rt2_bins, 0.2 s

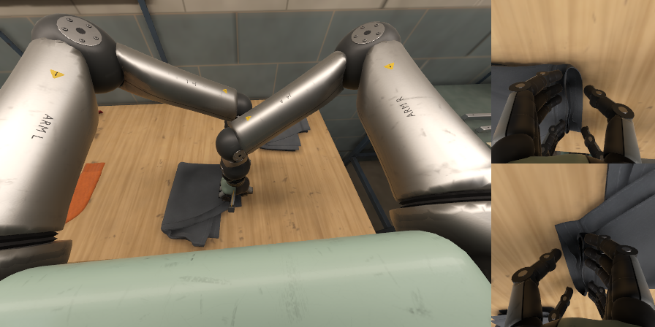R 370 11 35, 8 4 -100, 11 99 5, 37, tips 0 -28 146, 23 26 147, 0 26 147, -23 27 147. L 485 7 35, -2 7 -100, -11 -99 -7, 34, tips 0 27 145, 23 -26 147, 0 -25 147, -23 -25 147. Base. Head -5 57. Camera 125 -5 620, 54 -5 -84, -9 -100 0

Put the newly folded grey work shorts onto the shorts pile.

0 126 112 129 121 130 128 165 128 124 128 128 131 128 128 131 128 128 132 128 126 111 128 121 129 128 169 128 131 128 128 125 128 128 124 128 128 125 128 128 128 128 128 128
